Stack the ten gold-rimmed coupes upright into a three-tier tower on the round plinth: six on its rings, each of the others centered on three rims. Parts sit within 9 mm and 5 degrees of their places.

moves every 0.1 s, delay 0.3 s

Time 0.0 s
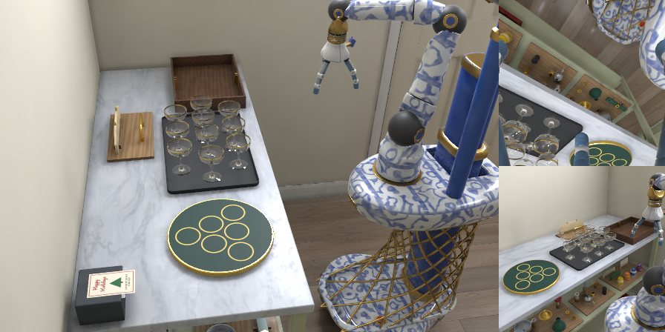C537 R571722660500600499526499404142t500418647i571541647m429541647e648658637

hold
R500497500
R500491500e500491500
R500483500e500482500
R500477500e500477500
R500472500e500478500
R500475500e500478500
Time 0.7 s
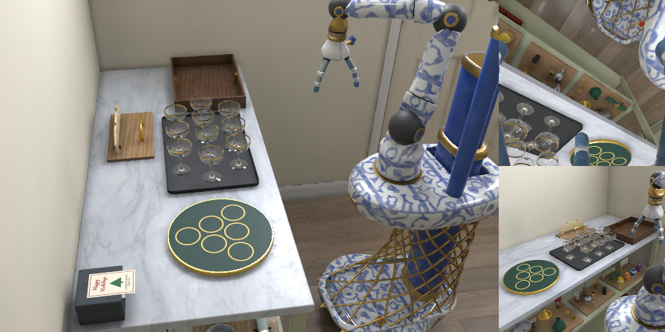C537 R571720660500600499526499404142t500418647i571541647m429541647e648657637

R500477500e500478500
R500479500e500478500
R500478500e500478500
R500482500e500478500
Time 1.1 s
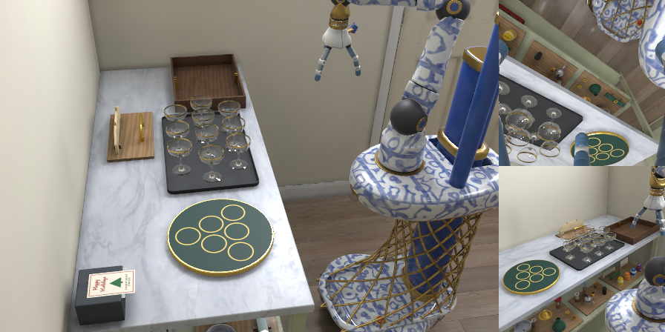C537 R571709660500600499526499404142t500418647i571541647m429541647e648647637

R500488500e500482500
hold
hold
hold
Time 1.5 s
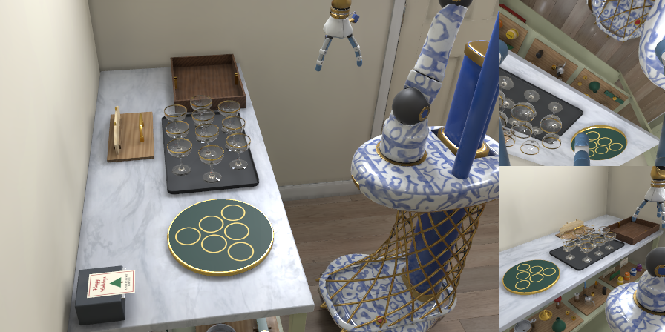C537 R571701660500600499526499404142t500418647i571541647m429541647e648638637

hold
hold
R495502501501501500500t500505500i496498500m504498500
R488504502501504500500t500510500i491495500m509495500
R478508503501512500500t500511500i490494500m510494500
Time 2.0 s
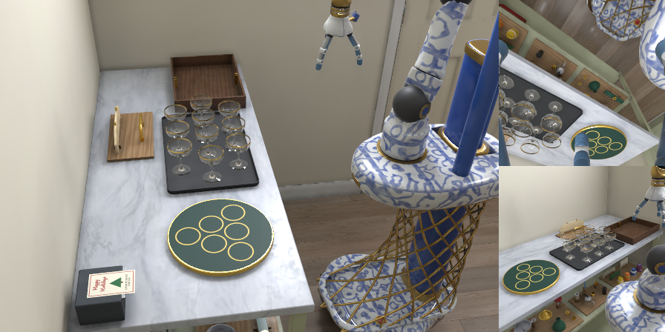C537 R571700660500600499526499404142t500418647i571541647m429541647e648636637

R471511504501522499500t500510500i491495500m509495500
R471511504502530498500t500507500i491495500m509495500
R474511503502534498500t500505500i491495500m509495500
R479508502501533498500t500505500i492495500m508495500e430493436
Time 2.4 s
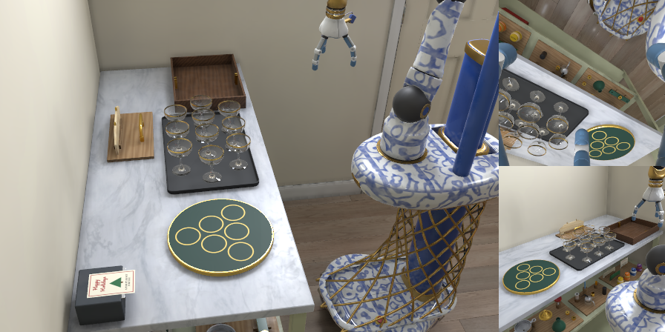C537 R566702661501600500519500402128t500428647i562536647m438536647e642633634

R482505503501528498500t500506500i497498500m503498500e427502435
R483506503502525499500t500507500i497498500m503498500e440510457
R485507505501525499500i489494500m511494500
R482508505500531498500t500499500i498499500m502499500
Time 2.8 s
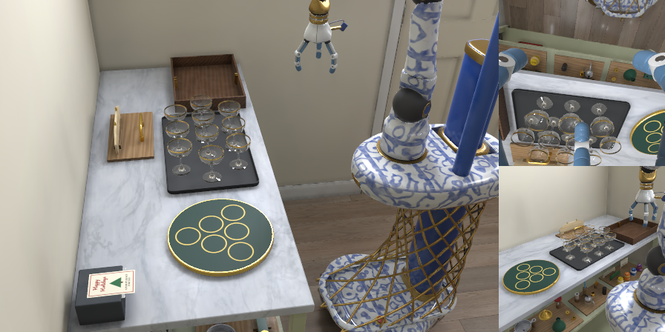C537 R556707663505600500474501404107t500436647i552530647m448530647e617628615

R477511504499538497500t500500499i499500500m501500500
R474513504499541497500t500502499i504502499m496502499
R475512505499543498500t500503500e454526500
R476512505498543498500e459527503
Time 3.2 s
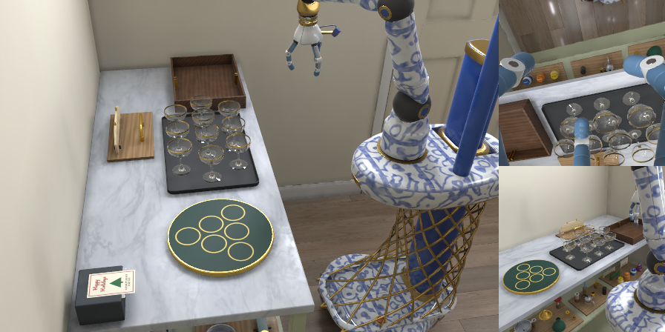C537 R549709664508600499438504422092t500442647i545526647m455526647e594633602

R476512504498543498500e465525507
R476513504497543499500e471523510
R476512504497543500500e476522510
R476513505497544500500e479520510
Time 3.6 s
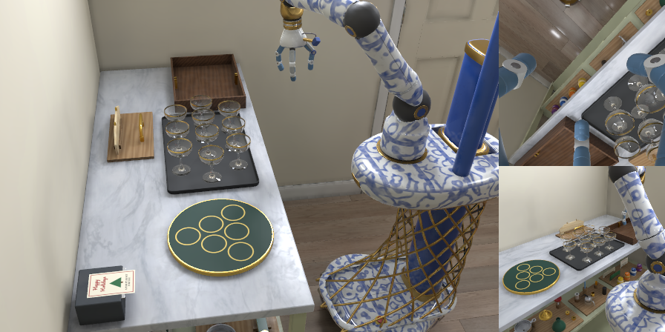C537 R538715666510599491404507472096t500444647i548528646m452528646e574644602

R477513504496544501500e483518509
R477513504496543502500e486515506
R477512504497543502500e489513503
R477513503497544502500e491511500
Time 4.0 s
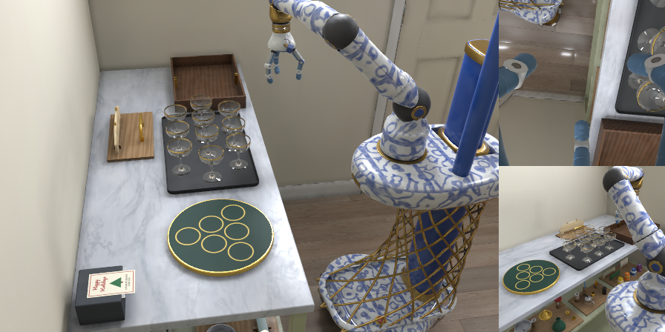C537 R528720668504598483406510534096t500444647i549528646m451528646e562654607

R477513503497544503500e492511496
R477513503498544503500e493510492
R477513503498543504500e494510488
R477514502499543504500e494511484
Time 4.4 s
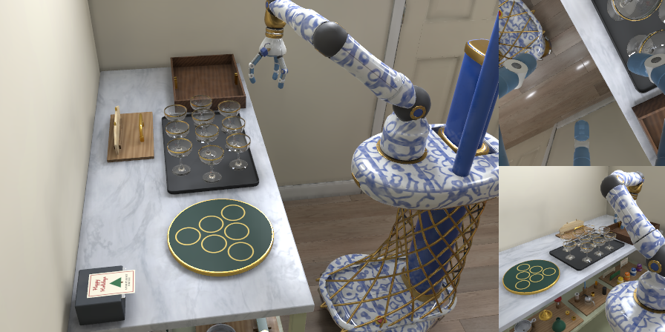C537 R518726670490597479444512582096t500444647i549528646m451528646e557661609

R477513502499543504500e494512480
R477513502500543504500e493514477
R476515502501543504500e493517476
R473517502501537504500e492521480
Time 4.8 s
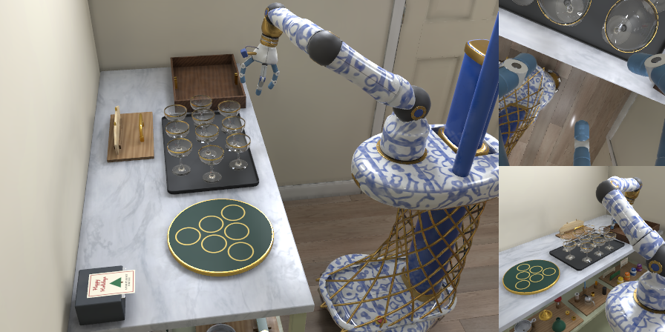C537 R507732672476596487504515599096t500444647i549528646m451528646e553666605

R471517502501530504500e491523486
R476514503502518503500
R484509501502508501500
R493503500501502501500
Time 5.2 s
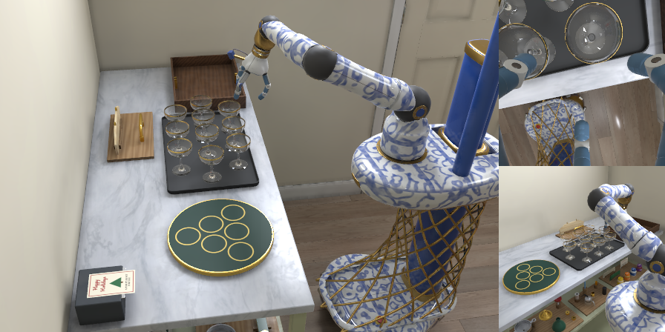C537 R497739673468595503558517580096t500444647i549528646m451528646e550674597

R498501500
hold
hold
hold
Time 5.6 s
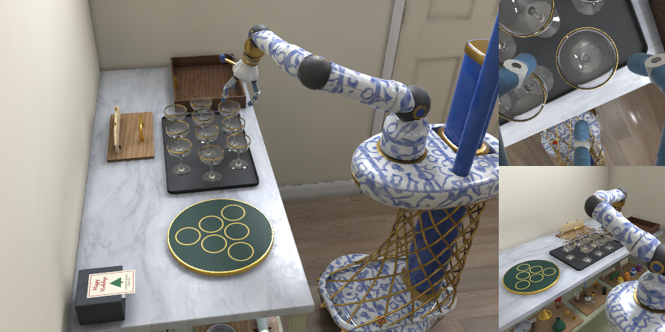C537 R490743675468594510571517569096t500444647i549528646m451528646e547679596

R500499500
hold
R500498500
hold
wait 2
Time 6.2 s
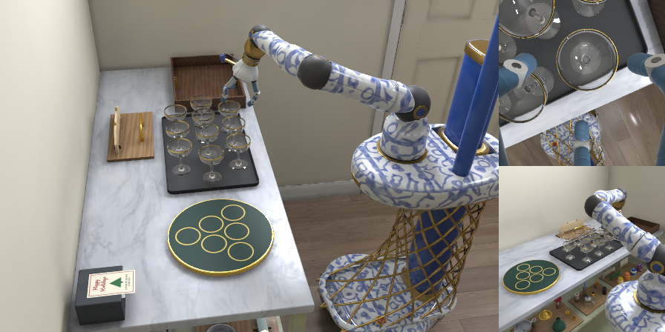C537 R490743675467594510570517569096t500444647i549528646m451528646e547679596

R500504501
R499508502500500499500
R498516504
R497523505
R496526506e494515505
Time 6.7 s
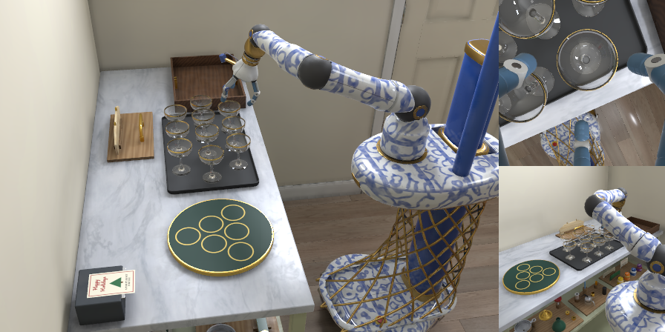C537 R490743675467594510570517569096t500444647i549528646m451528646e547679596

R494525504e494515505
R495519503e496512502
R497512502
R499505501
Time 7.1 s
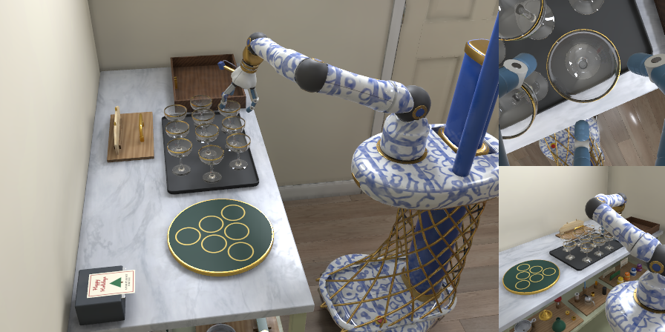C537 R488752677468594510571517569096t500444647i549528646m451528646e545684598

R499501500
hold
hold
Rt500503500i497498501m503498501
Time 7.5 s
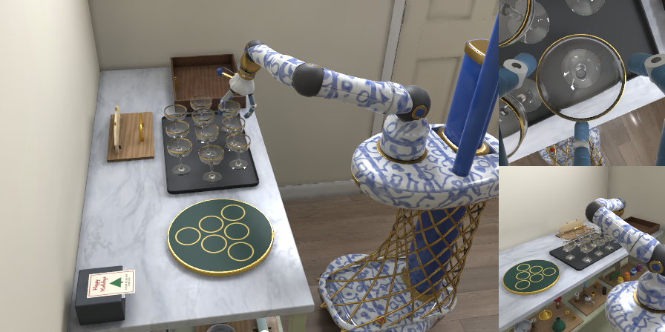C537 R487758678468594510571517569096t500444647i549528646m451528646e544687600

Rt500508500i492496501m508496501
Rt500511500i489494500m511494500
Rt500510500i490494500m510494500
Rt500497500i501500500m510494500
Rm510494500
Rm511494500
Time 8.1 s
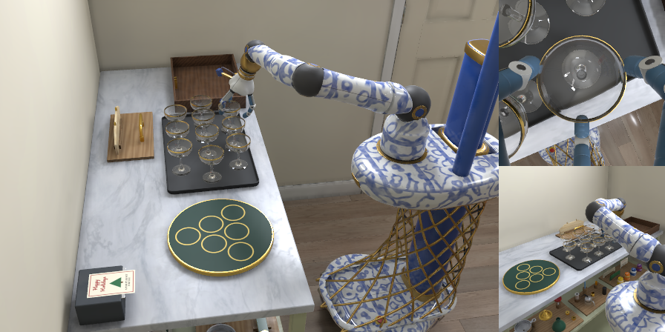C537 R487758677468594510571517569083t500450647i543526647m458525647e544687599

Rm511494500
Rt500503500i496498500m502499499
Rt500508499i490494499m505497497
Rt500512499i484491498m509495496
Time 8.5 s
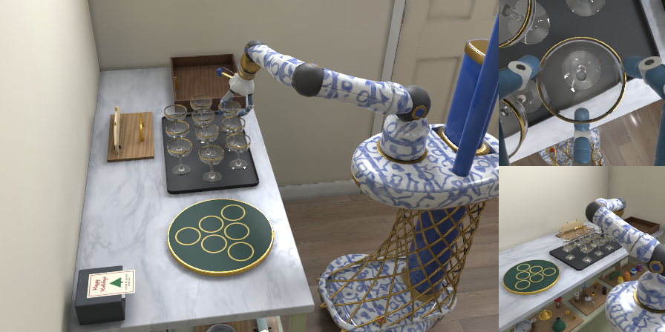C537 R487758677468594510571517569076t500447647i544526647m470517647e544687599

Ri486491498m510494496
hold
Rm510495496
hold
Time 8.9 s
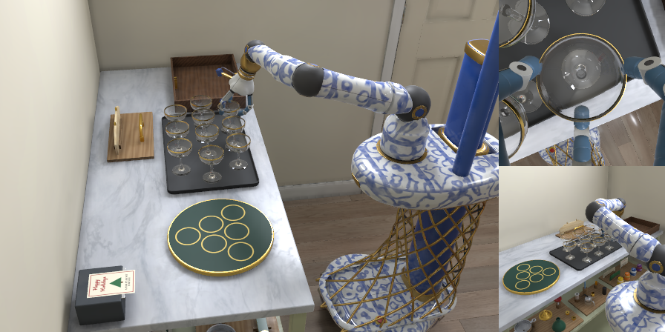C537 R487758677468594510571517569073t500449647i543526647m472516646e544687599

hold
R500494500
R501487500
R501476500
